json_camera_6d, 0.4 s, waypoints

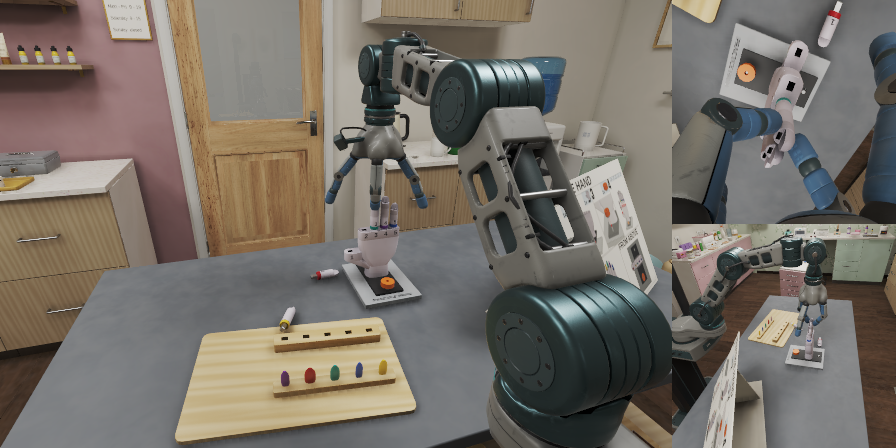R 84 -51 748, 0 91 41, 13 -41 90, 13, tips 0 -16 157, 97 0 156, 0 16 157, -98 0 156. Base. Camera 1322, 0 -91 -41
{"arm": {"position": [0.084, -0.051, 0.748], "rotation": [-0.991, -0.056, 0.121, 0.133, -0.409, 0.903], "gripper": 0.013, "thumb": [0.000, -0.016, 0.157], "index": [0.097, 0.000, 0.156], "middle": [0.000, 0.016, 0.157], "ring": [-0.098, 0.000, 0.156]}, "base": [0.000, 0.000, 0.000]}

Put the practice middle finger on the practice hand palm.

{"arm": {"position": [0.084, -0.050, 0.749], "rotation": [-0.991, -0.055, 0.122, 0.134, -0.409, 0.903], "gripper": 0.023, "thumb": [0.000, -0.022, 0.157], "index": [0.098, 0.000, 0.155], "middle": [0.000, 0.022, 0.157], "ring": [-0.098, 0.000, 0.156]}, "base": [0.000, 0.000, 0.000]}
